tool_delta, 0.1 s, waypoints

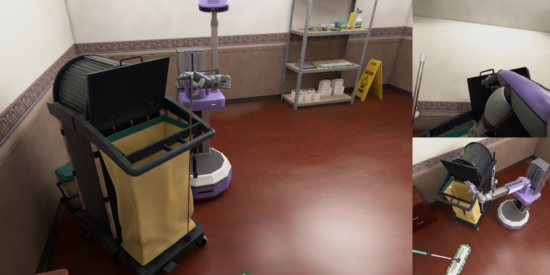R -103 443 1398, -66 38 -65, -63 -75 20, 93, tips 5 -8 121, 22 103 119, 4 105 122, -13 106 119, -29 101 99. Camera 1652, -1 47 88, 100 2 0

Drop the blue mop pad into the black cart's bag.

R512480452t501501500i500500501r500500499l500500500
